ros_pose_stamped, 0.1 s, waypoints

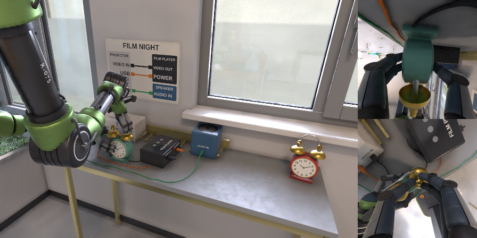R 546 12 156, 24 -9 -97, -33 -94 0, 5, tips 0 -11 145, 12 11 146, -12 11 147. L 537 64 66, 16 -90 -42, 98 17 0, 44, tips 0 30 145, 12 -30 146, -12 -30 146. Base. Camera -94 -657 578, 78 49 -38, 54 -84 2
right_pose: {position: {x: 0.5463, y: 0.0118, z: 0.1558}, orientation: {x: 0.978, y: -0.168, z: 0.125, w: 0.023}}
right_gripper: {position: 0.0054}
right_thumb: {thumb_x: 0.0000, thumb_y: -0.0112, thumb_z: 0.1450}
right_index: {index_x: 0.0115, index_y: 0.0110, index_z: 0.1462}
right_middle: {middle_x: -0.0115, middle_y: 0.0115, middle_z: 0.1466}
left_pose: {position: {x: 0.5370, y: 0.0640, z: 0.0657}, orientation: {x: 0.541, y: 0.644, z: -0.347, w: 0.415}}
left_gripper: {position: 0.0436}
left_thumb: {thumb_x: 0.0000, thumb_y: 0.0303, thumb_z: 0.1447}
left_index: {index_x: 0.0115, index_y: -0.0304, index_z: 0.1458}
left_middle: {middle_x: -0.0115, middle_y: -0.0303, middle_z: 0.1457}
base: {forward: 0.0000, left: 0.0000, turn_left: 0.000}

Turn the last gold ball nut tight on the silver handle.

right_pose: {position: {x: 0.5460, y: 0.0119, z: 0.1556}, orientation: {x: 0.983, y: -0.129, z: 0.127, w: 0.018}}
right_gripper: {position: 0.0072}
right_thumb: {thumb_x: 0.0000, thumb_y: -0.0126, thumb_z: 0.1448}
right_index: {index_x: 0.0115, index_y: 0.0125, index_z: 0.1459}
right_middle: {middle_x: -0.0115, middle_y: 0.0133, middle_z: 0.1462}
left_pose: {position: {x: 0.5360, y: 0.0635, z: 0.0608}, orientation: {x: 0.541, y: 0.648, z: -0.341, w: 0.414}}
left_gripper: {position: 0.0290}
left_thumb: {thumb_x: 0.0000, thumb_y: 0.0027, thumb_z: 0.1359}
left_index: {index_x: 0.0115, index_y: -0.0075, index_z: 0.1391}
left_middle: {middle_x: -0.0115, middle_y: -0.0076, middle_z: 0.1391}
base: {forward: -0.0001, left: 0.0001, turn_left: 0.000}
